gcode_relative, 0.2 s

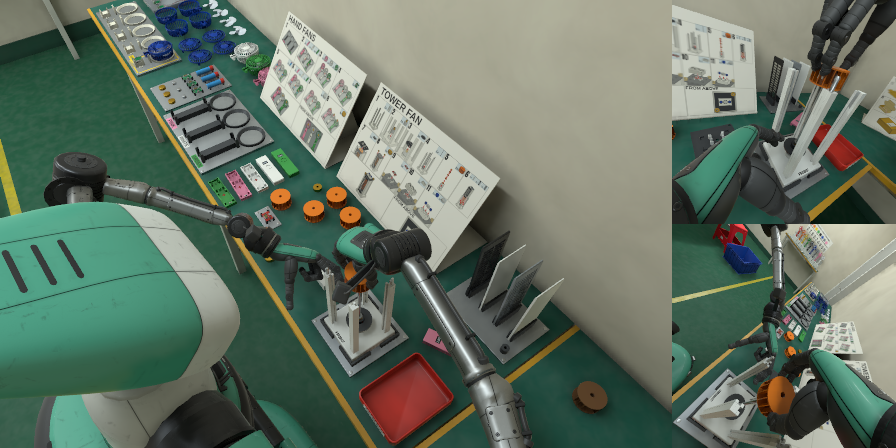R 412 4 252, 12 0 -99, 4 100 1, 48, tips 14 14 124, 24 77 125, 6 78 126, -10 40 61, -21 40 55. L 365 90 104, -26 -74 -62, -94 34 -1, 96, tips 15 12 123, 23 -106 124, 7 -106 125, -9 -40 65, -21 -39 59. Base. Camera 102 -333 985, 38 48 -79, 76 -65 -4

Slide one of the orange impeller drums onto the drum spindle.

T1 G91 G1 X0.1 Y-0.8 Z-27.4 A0.0 B-0.5 C0.0 S33.4
T2 G91 G1 X-1.3 Y-20.5 Z0.3
